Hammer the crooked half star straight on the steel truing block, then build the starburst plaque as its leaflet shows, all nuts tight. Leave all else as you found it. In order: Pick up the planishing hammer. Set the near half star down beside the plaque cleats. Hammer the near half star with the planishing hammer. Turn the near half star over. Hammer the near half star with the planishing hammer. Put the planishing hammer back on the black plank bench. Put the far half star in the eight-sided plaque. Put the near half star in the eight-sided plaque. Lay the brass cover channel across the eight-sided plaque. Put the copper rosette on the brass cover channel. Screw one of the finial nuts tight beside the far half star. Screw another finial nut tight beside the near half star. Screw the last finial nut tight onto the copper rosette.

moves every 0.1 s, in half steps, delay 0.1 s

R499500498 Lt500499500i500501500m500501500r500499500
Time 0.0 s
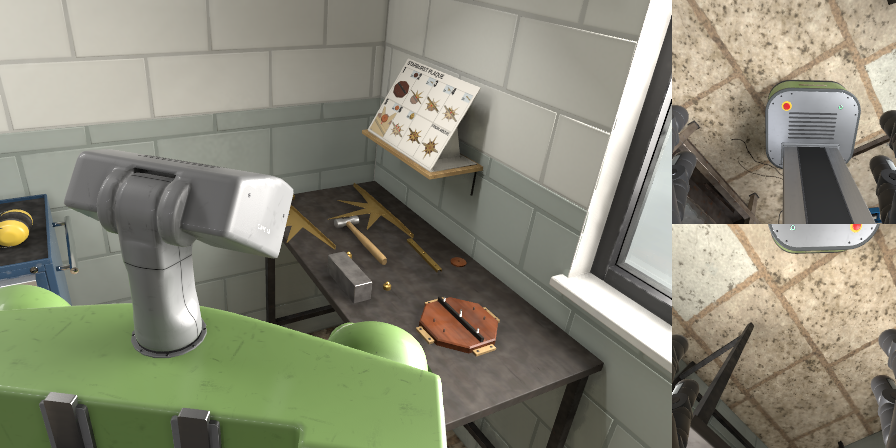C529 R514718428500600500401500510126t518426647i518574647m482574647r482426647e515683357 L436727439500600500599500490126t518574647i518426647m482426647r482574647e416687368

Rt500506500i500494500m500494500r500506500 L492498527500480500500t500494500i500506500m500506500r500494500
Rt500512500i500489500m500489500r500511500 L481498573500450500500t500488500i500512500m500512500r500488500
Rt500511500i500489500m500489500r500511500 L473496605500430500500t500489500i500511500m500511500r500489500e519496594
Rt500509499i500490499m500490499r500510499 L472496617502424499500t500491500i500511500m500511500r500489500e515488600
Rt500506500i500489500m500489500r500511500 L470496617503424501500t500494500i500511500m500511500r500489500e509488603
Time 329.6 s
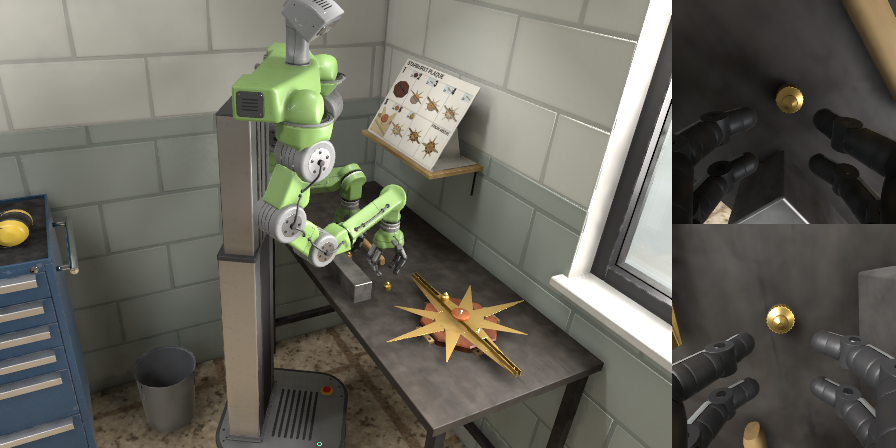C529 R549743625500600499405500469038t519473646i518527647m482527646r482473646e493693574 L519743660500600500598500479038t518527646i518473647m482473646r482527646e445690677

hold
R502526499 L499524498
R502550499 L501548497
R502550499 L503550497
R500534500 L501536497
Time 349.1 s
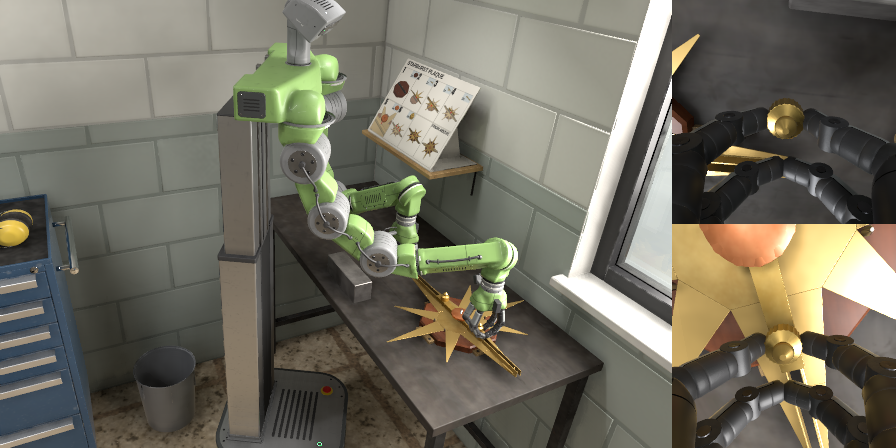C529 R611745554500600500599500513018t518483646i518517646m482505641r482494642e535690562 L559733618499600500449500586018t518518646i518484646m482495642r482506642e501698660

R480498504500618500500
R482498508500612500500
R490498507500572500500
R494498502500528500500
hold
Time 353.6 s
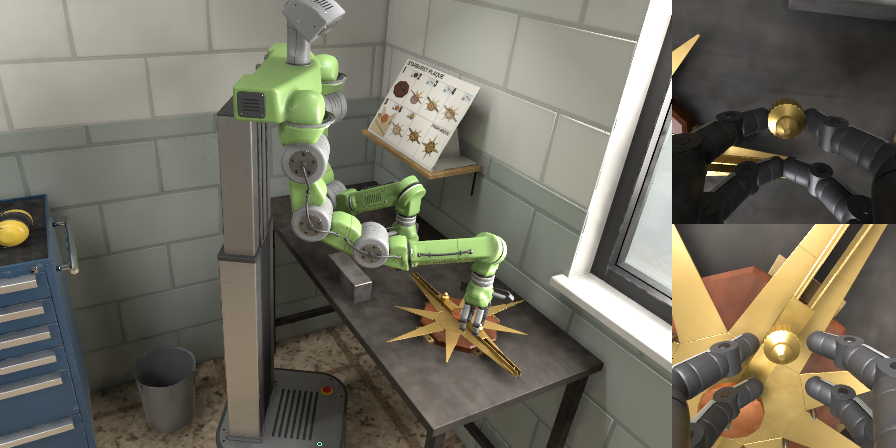C529 R607745560500600500452500412032t518476646i518524646m482523646r482476647e529684565 L559733618499600500449500586018t518518646i518484646m482495642r482506642e501698660

R499498483501382502500
R504498483500390500500
R502498490500428500500
hold
R498498501500496500500
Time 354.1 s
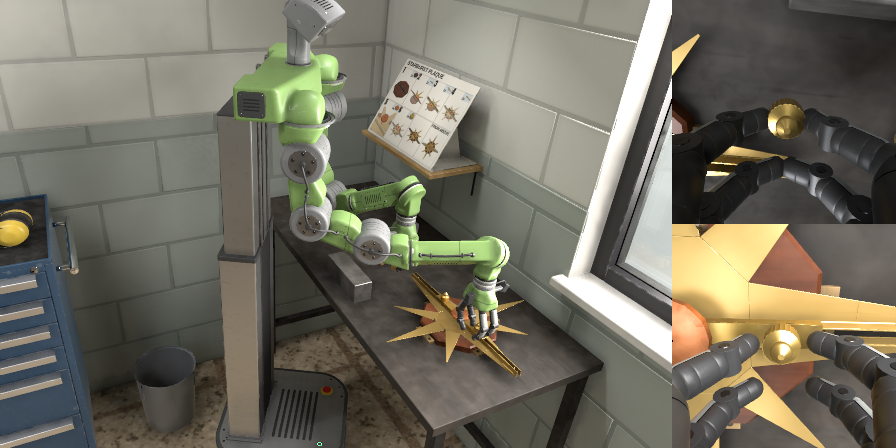C529 R607745556499600500552500414032t518476646i518524646m482523646r482476647e530681563 L559733618499600500449500586018t518518646i518484646m482495642r482506642e501698660

Re501464502
Re500464500
hold
Rt500502500i500498500m500498500r500503500
Rt500508500i500492500m500492500r500508500
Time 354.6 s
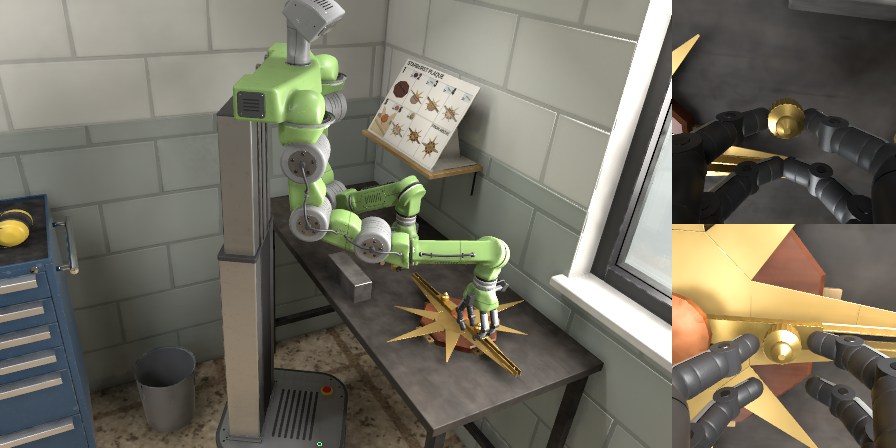C529 R607745556499600500553500415032t518476646i518524646m482523646r482476647e530680563 L559733618499600500449500586018t518518646i518484646m482495642r482506642e501698660

Rt500501500i500498500m500498500r500503500
Rt500508497i500488496m500488496r500512496
Rt500514494i500479491m500480491r500520491
Rt500521492i500472487m500473487r500527487
Rm500481491r500519491
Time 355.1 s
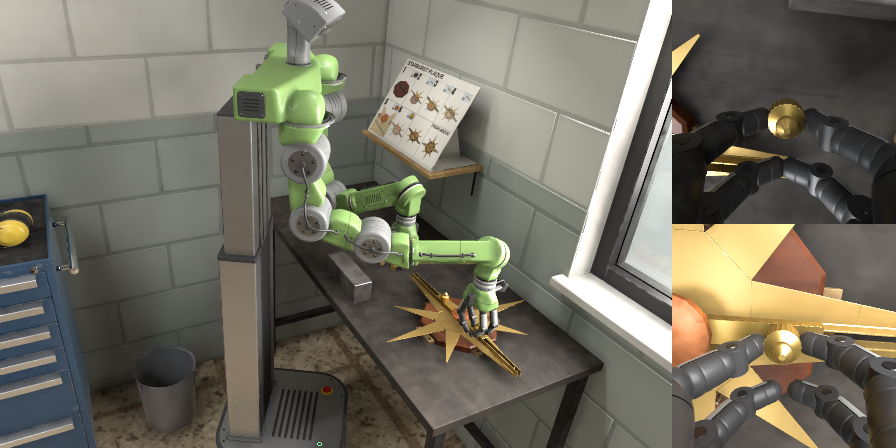C529 R607745556499600500553500415019t518482645i518517645m482506641r482494641e530680563 L559733618499600500449500586018t518518646i518484646m482495642r482506642e501698660

hold
R498496501499508498500i500473487m500486493
R497498508499548498500
R493498514499592498500
R494498518500614500500
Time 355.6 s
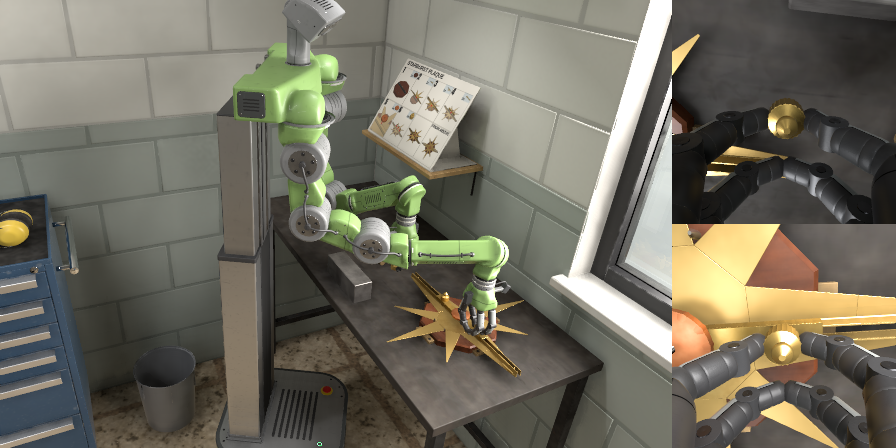C529 R606745557500600500533500406018t518482646i518516645m482505641r482495641e530681563 L559733618499600500449500586018t518518646i518484646m482495642r482506642e501698660

R500498520500618500500
R503498518500618500500
R507498517499620498500
R510498513499620498500
R514498512500618500500
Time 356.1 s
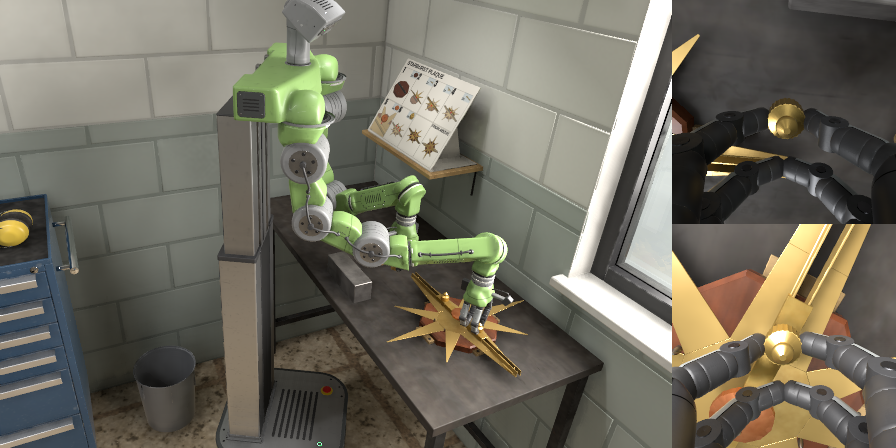C529 R607745561500600500433500425018t518483646i518517645m482505641r482495641e530684565 L559733618499600500449500586018t518518646i518484646m482495642r482506642e501698660

R517498508500618500500
R517498504500618500500
R517498499500620500500
R515498496500620500500
R514498492498618501500
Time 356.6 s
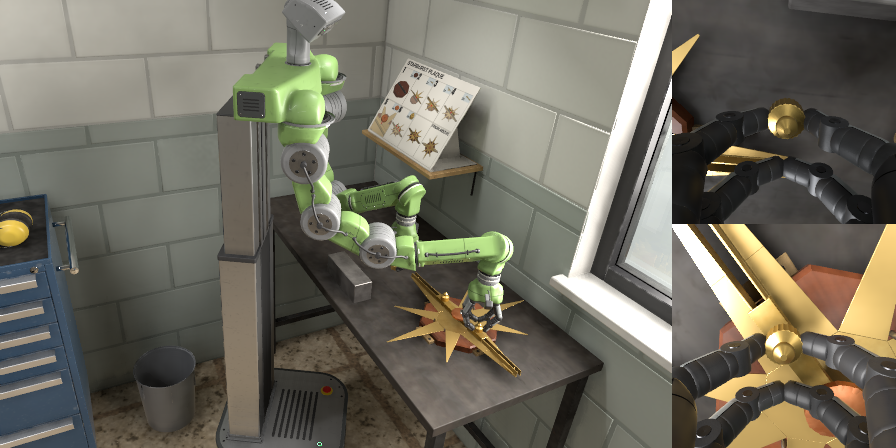C529 R611745563500600500401500512018t518483646i518517646m482505641r482495641e534685565 L559733618499600500449500586018t518518646i518484646m482495642r482506642e501698660

R513498490498618501500 Lt500482493i500524489
R510498487499620498500
R506498484499618498500
R503498481500618500500
R501498482500618500500
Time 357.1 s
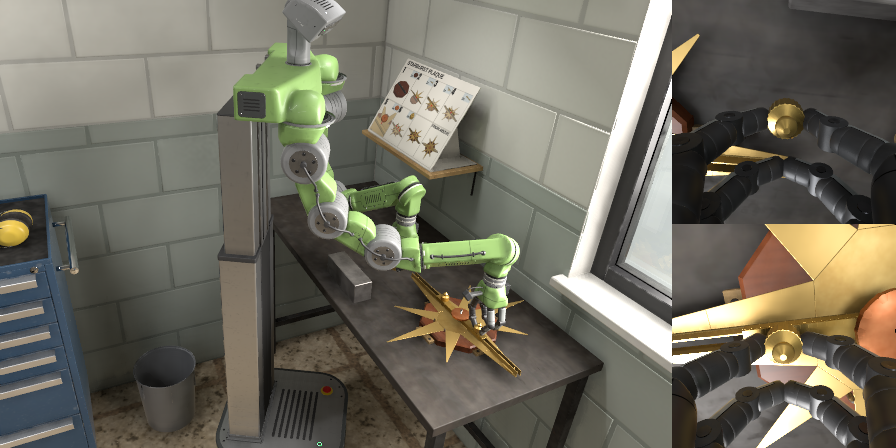C529 R615745560500600500464500593018t518483646i518517646m482505641r482495641e538686564 L559733618499600500449500586018t518518646i518484646m482495642r482506642e501698660

R497498482500618500500
R492498482500620500500
R489498485500620500500
R486498487498620501500
R483498490500618500500
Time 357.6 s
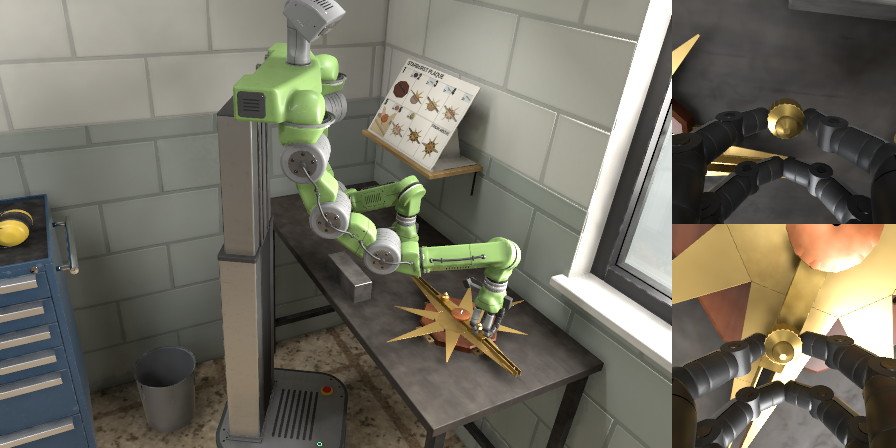C529 R614745555500600500572500569018t518483646i518517646m482505641r482495641e537688562 L559733618499600500449500586018t518518646i518484646m482495642r482506642e501698660

R480498493500618500500
R480498498500618500500
R481498502500618500500
R481498506500618500500
R482498508500612500500
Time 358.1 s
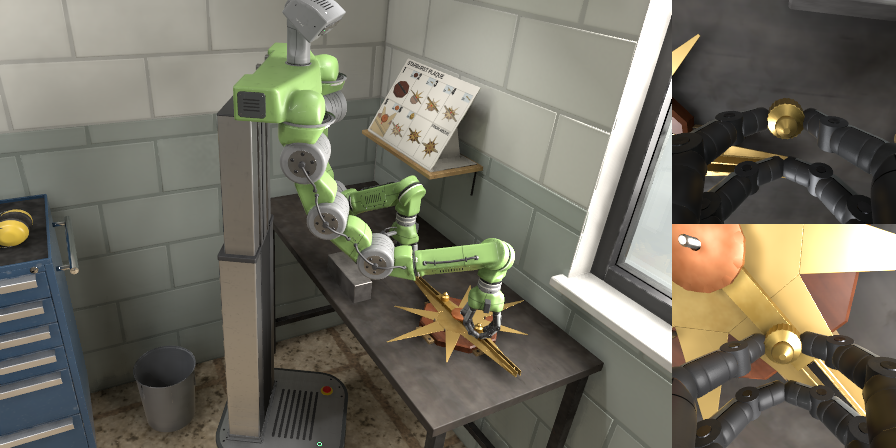C529 R609745554500600500595500470018t518483646i518517646m482505641r482495641e533692562 L559733618499600500449500586018t518518646i518484646m482495642r482506642e501698660

R490498507500572500500
hold
hold
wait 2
Rt500515494i500479491m500489495r500511495
Rt500505498i500493497m500496498r500504498
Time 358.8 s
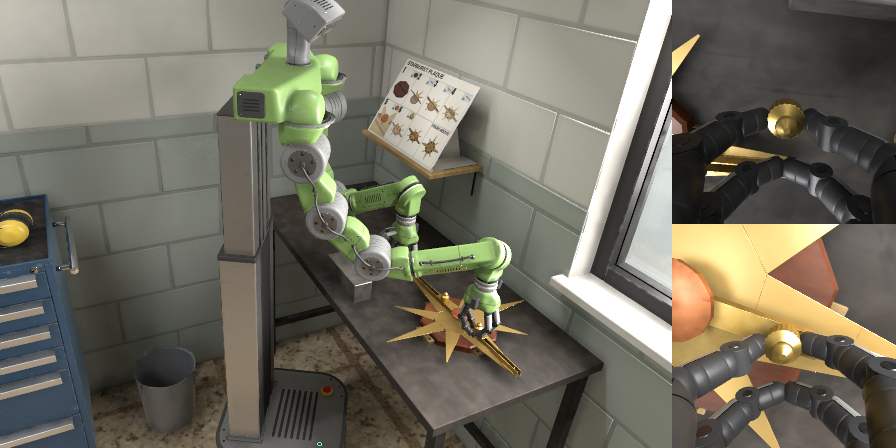C529 R608745555500600500575500433020t518482646i518517646m482506642r482494642e532693563 L559733618499600500449500586018t518518646i518484646m482495642r482506642e501698660

Rt500499500i500501500m500501500r500499500
Rt500499500i500501500m500501500r500499500
Rt500499500i500501500m500501500r500499500
Rt500498500i500502500m500502500r500498500
Rt500496500i500505500m500507501r500493501
Rt500495500m500511503r500489503
Rt500498500m500512503r500488503
Ri500501501m500509503r500491503
Rm500506502r500494502
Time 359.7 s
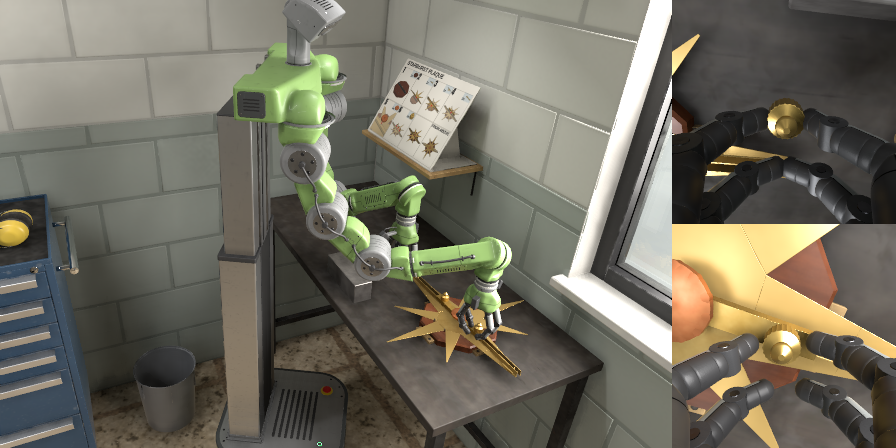C529 R608745555500600500575500433032t518475646i518523646m482517644r482483645e532693563 L559733618499600500449500586018t518518646i518484646m482495642r482506642e501698660

hold
R498498501500494500500
R503498497500454500500r500499500
R510498493500410500500m500501500r500499500
R515498494500386500500
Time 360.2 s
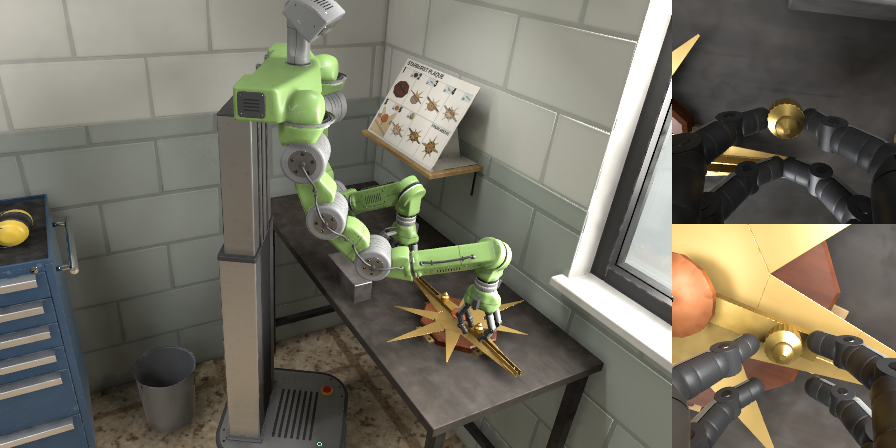C529 R608745555500600500582500443031t518476646i518524647m482523646r482477646e532693562 L559733618499600500449500586018t518518646i518484646m482495642r482506642e501698660

R516498497500382500500
R516498502500380500500
R516496506499382498500
R513498510500382500500
R510500513500382500500
